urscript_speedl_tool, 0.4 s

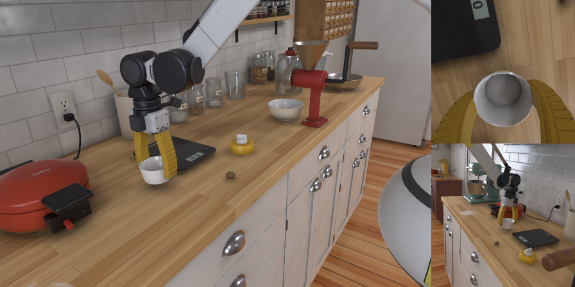R -169 373 695, 0 100 0, 79 0 -61, 75. Camera 417, -2 40 92, 100 5 0

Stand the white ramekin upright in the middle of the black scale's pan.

speedl(in_tool([0.149, -0.109, -0.055, 0.00, 0.00, 0.00]), a=5)
rq_move(97)
